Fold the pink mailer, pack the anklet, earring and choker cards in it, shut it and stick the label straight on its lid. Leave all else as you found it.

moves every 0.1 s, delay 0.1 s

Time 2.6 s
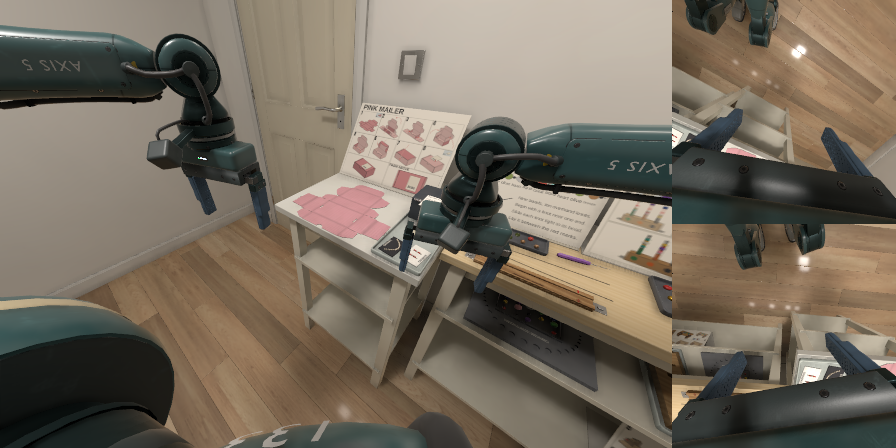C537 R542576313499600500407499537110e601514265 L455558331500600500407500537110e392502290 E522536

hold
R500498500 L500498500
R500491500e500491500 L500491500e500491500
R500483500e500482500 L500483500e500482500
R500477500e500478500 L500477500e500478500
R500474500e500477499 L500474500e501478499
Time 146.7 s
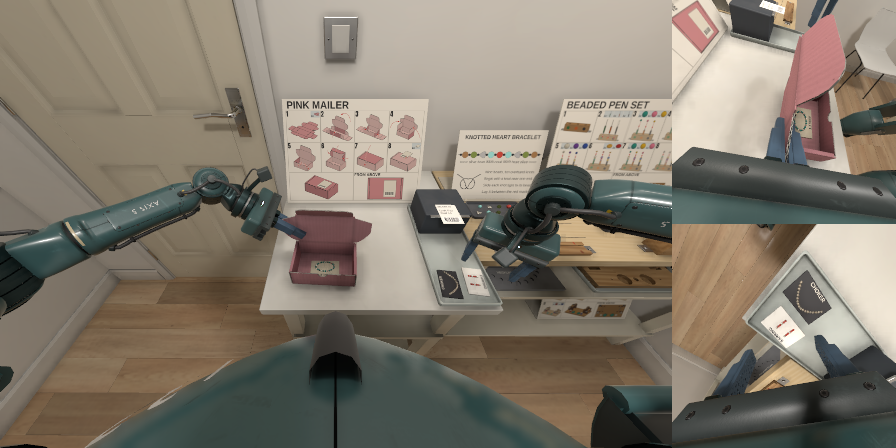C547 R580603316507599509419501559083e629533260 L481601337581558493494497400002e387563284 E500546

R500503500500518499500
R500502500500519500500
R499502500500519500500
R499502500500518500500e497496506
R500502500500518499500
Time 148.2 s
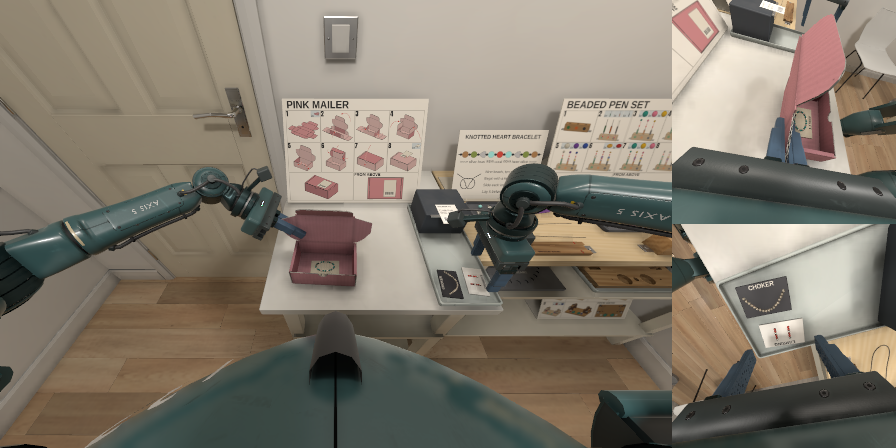C547 R580607316513599496512502599083e625533268 L481601337581558493494497400002e387563284 E500546

R500500500
hold
R500502500500500501497
R500514500500500501497
R501526500500501500500e497504506
R501526500
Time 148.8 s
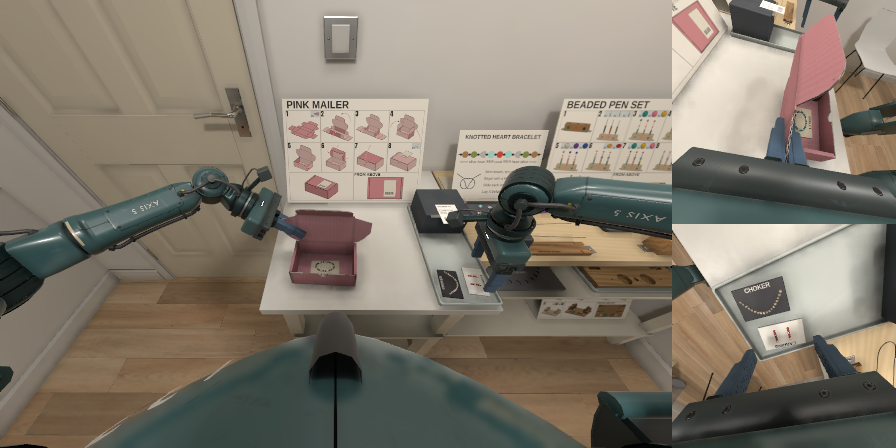C547 R580609316513599496515502599080e625534269 L481601337581558493494497400002e387563284 E500546

R500518500500500500500
R500509500
hold
R500503500499500500487
hold
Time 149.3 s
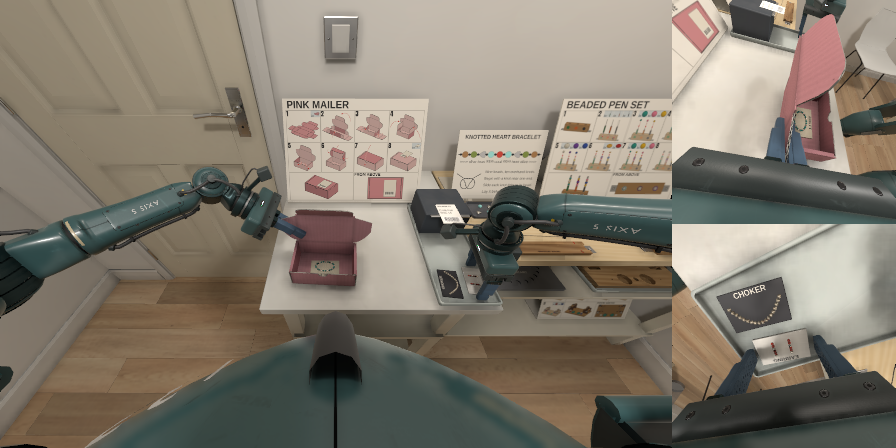C546 R580617316513599496516502599079e624535271 L481601337581558494494497400002e387563284 E500546

hold
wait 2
R500503498499499500496
hold
hold
R499490498
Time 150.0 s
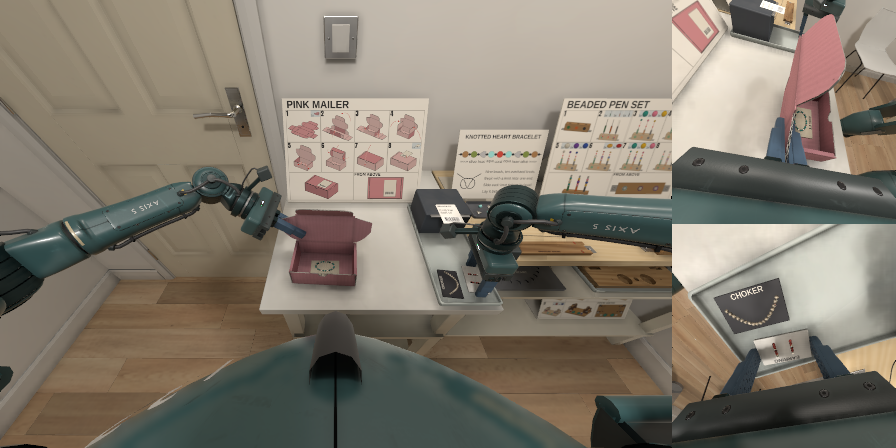C547 R580617317514599497516501599070e624535271 L481601337581558493494497400002e387563284 E500546

R499476498
R498462500
R496458500
R491468501500494500500
R485483502500487500500
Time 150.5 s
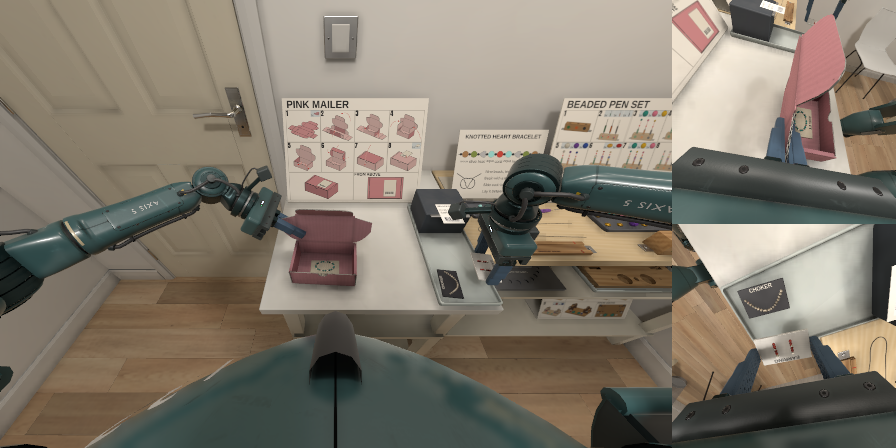C547 R578601316513599497514502599070e625532268 L481601337581558493494497400002e387563284 E500546

R479493502500483500500e491490514
R477497501500482500500e489491516
R476499501501482500500e489495516
R475500501501481500500
R475500501501481500500
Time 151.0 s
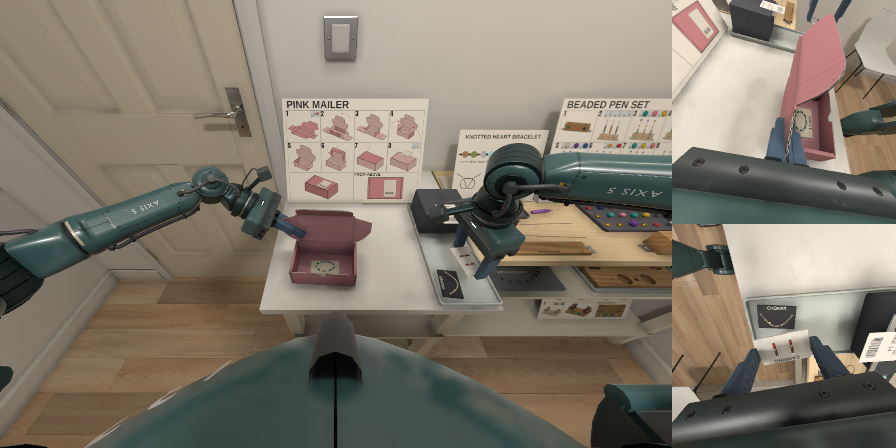C547 R568598317514599501485501599070e621528275 L481601337581558493494497400002e387563284 E500546

R475500502501482500500
R475500502501482500500
R475500501500481500500
R476500501500481500500
R476500502501482500500
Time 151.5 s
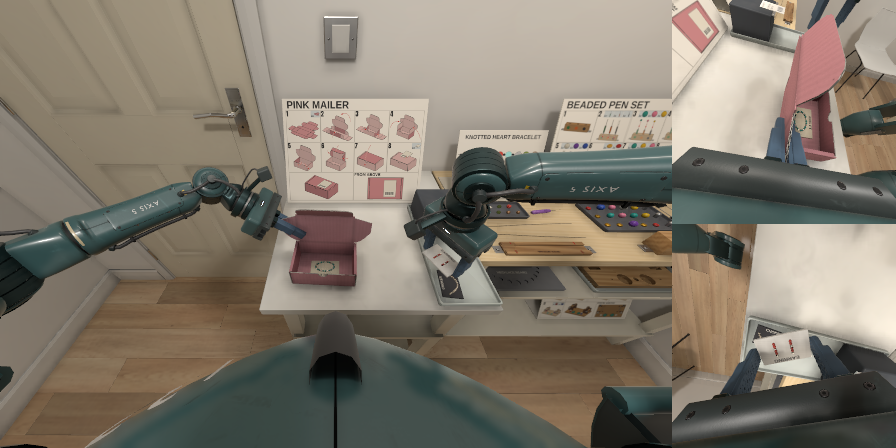C547 R553598317513599508448500585070e614526284 L481601337581558493494497400002e387563284 E500546

R475499502501482500500
R475499501501481500500
R475500501501481500500
R476500501501482500500e482494513
R476500502501482499500e482494513
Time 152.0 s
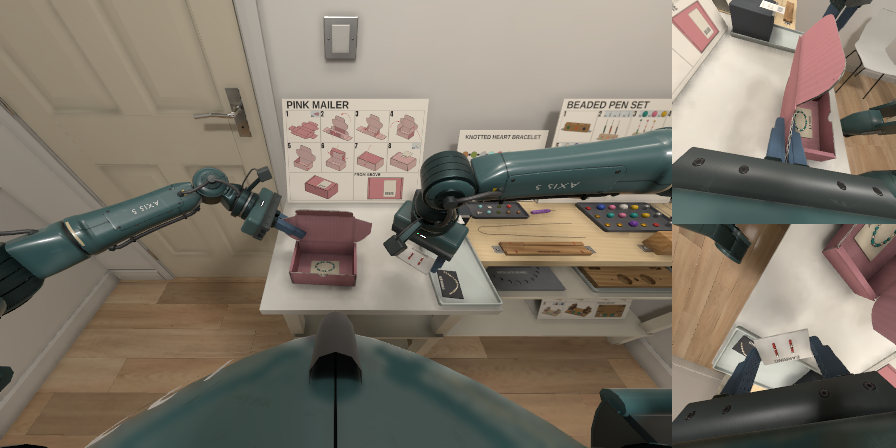C547 R539598318510599514422499562070e606525292 L481601337581558493494497400002e387563284 E500546

R475499502501481499500
R475500501501481500500
R476500501501482500500
R476500502500482500500
R475500502500482500500
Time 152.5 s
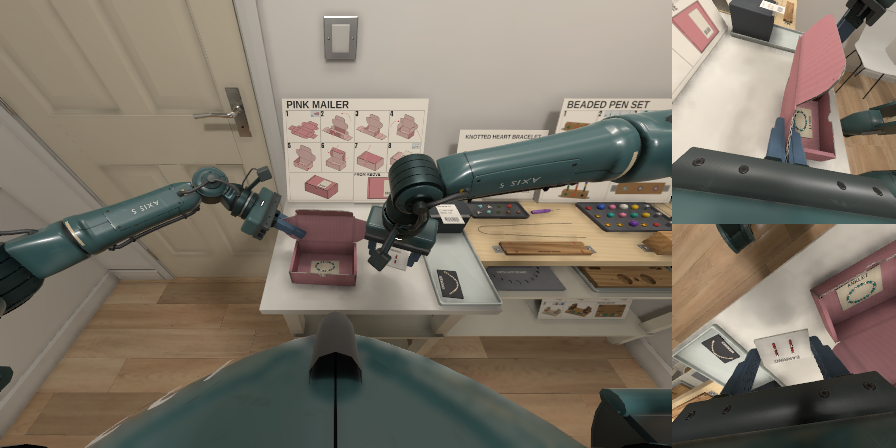C547 R526597319505598518405499531070e596524298 L481601337581558493494497400002e387563284 E500546

R473500501501482500500
R471500502501484500500
R463502503500491500500
R454503503500497500500
R450504503e450503515
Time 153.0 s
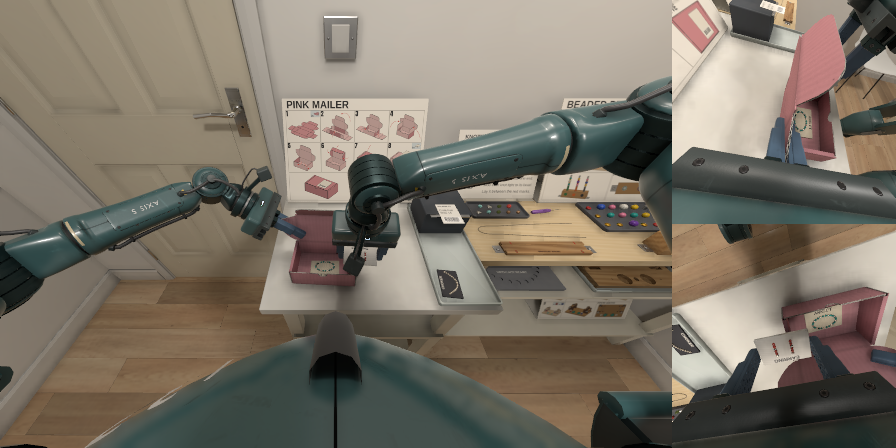C547 R508598320501598519400500506070e583524305 L481601337581558493494497400002e387563284 E500546

R453506505e453504511
R469513509e468507506
R486521512e485514504
R497528510e493518503
R500532506
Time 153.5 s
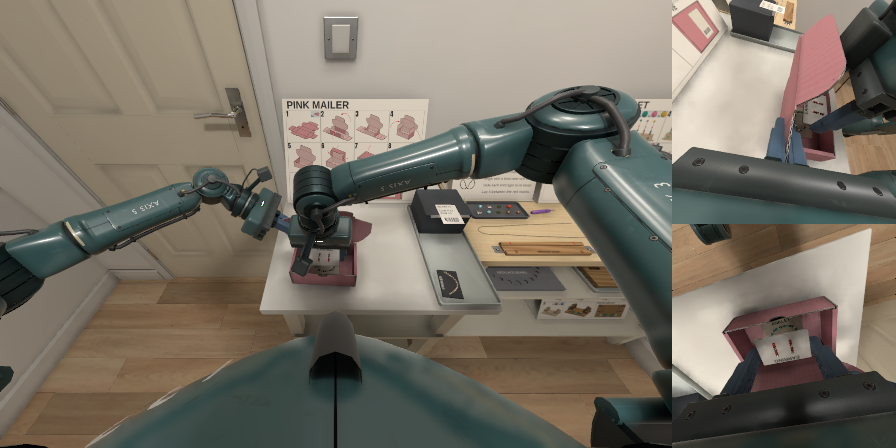C547 R491606324501598520400500506070e563529310 L481602337581558493494497400002e387563284 E500546

R501528502
R501518501
R501509500
R500503500
hold
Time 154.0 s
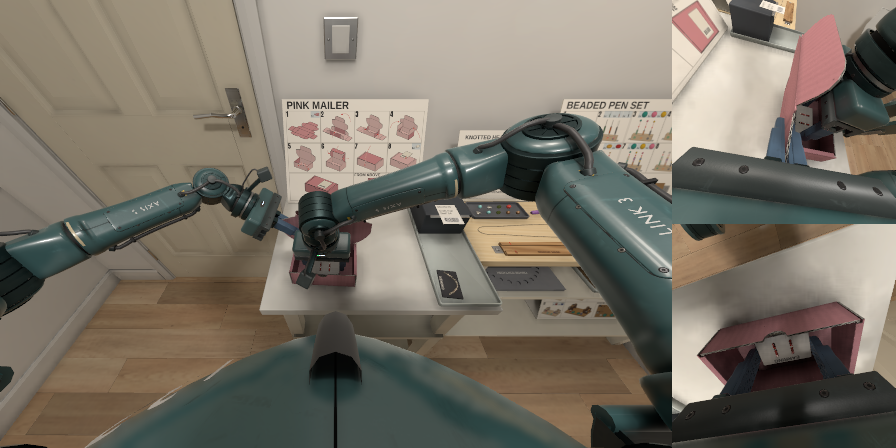C547 R492616325501598520400500506070e562536311 L481601337581558493494497400002e387563284 E500546

hold
R500500500500500500511
hold
hold
hold
R500488499
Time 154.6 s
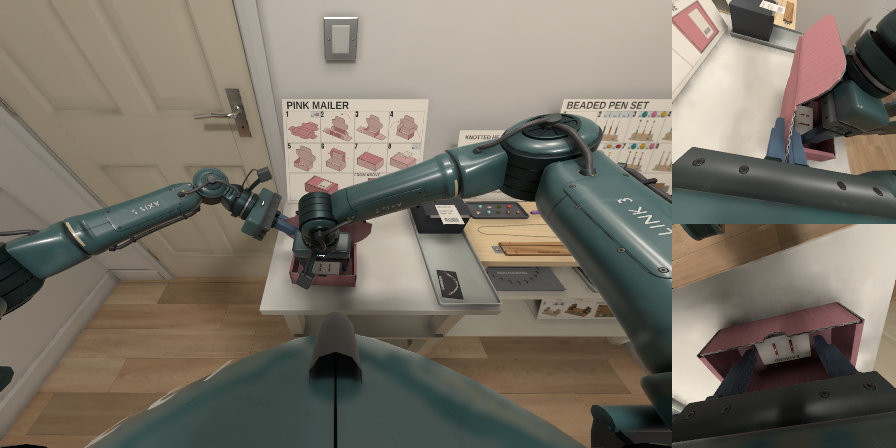C547 R492616325501598520400499506081e562536311 L481601337581558493494497400002e387563284 E500546

R499468496
R505459493
R517465489
R530476489
R542487491
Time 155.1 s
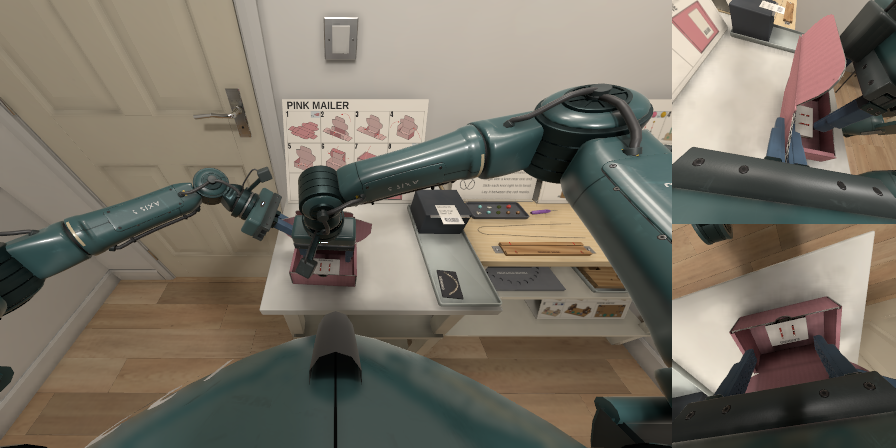C547 R495602322501598520400499506081e567527310 L481601337581558493494497400002e387563284 E500546

R550494493499500500481
R552498495
R552501496498499499500e549498477
R552503496497499499500e547500473
R552504496497499500500e548503468
